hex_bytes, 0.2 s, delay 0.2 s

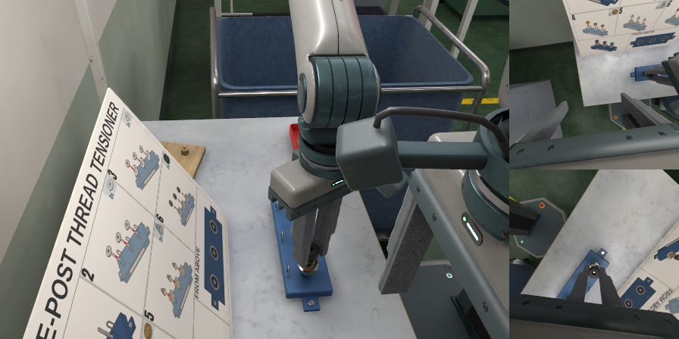R 92 482 380, 0 100 0, -84 0 -54, 24. L 137 310 142, 0 100 0, -10 0 99, 128. Base. Camera 555, 2 66 75, 100 -2 0

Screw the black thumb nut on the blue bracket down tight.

800800800800800800A74800800800800800800000800800800
